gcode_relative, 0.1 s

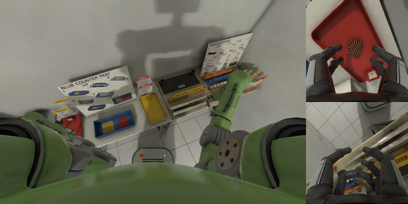R 429 -398 161, 0 0 -100, 26 97 0, 26, tips 18 -21 146, 18 22 146, -18 17 145, -18 22 97. L 263 592 42, 0 0 -100, 29 96 0, 71, tips 18 43 146, 18 -44 147, -18 -44 147, -18 44 147. Base. Head 0 62. Camera 97 1 813, 47 0 -88, 0 -100 0

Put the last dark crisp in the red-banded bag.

T1 G91 G1 X0.0 Y0.0 Z0.0 A0.0 B0.0 C0.0 S26.6
T2 G91 G1 X-1.6 Y-0.6 Z-4.9 A0.0 B-0.2 C-1.0 S51.7
T2 M100 (thumb) 0.0 -3.7 -4.2
T2 M100 (index) 0.0 2.9 -3.6
T2 M100 (middle) 0.0 3.3 -3.6
T2 M100 (ring) 0.0 -3.3 -3.6
